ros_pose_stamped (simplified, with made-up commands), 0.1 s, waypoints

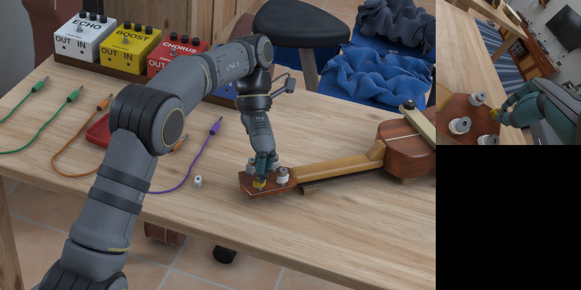R 484 4 79, 0 0 -100, -67 -75 0, 4, tips 13 27 105, 13 50 107, 5 37 62. Base. Camera -300 -484 878, 62 47 -63, 63 -77 5
pose: {position: {x: 0.4845, y: 0.0044, z: 0.0788}, orientation: {x: 0.935, y: -0.356, z: 0.000, w: 0.001}}
gripper: {position: 0.0036}
thumb: {thumb_x: 0.0126, thumb_y: 0.0275, thumb_z: 0.1054}
index: {index_x: 0.0131, index_y: 0.0505, index_z: 0.1069}
middle: {middle_x: 0.0052, middle_y: 0.0368, middle_z: 0.0622}
base: {forward: 0.0000, left: 0.0000, turn_left: 0.000}

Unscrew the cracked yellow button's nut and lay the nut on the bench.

pose: {position: {x: 0.4847, y: 0.0047, z: 0.0782}, orientation: {x: 0.937, y: -0.348, z: 0.000, w: 0.001}}
gripper: {position: 0.0005}
thumb: {thumb_x: 0.0136, thumb_y: 0.0385, thumb_z: 0.1014}
index: {index_x: 0.0150, index_y: 0.0385, index_z: 0.1019}
middle: {middle_x: 0.0052, middle_y: 0.0369, middle_z: 0.0592}
base: {forward: 0.0000, left: 0.0001, turn_left: 0.000}
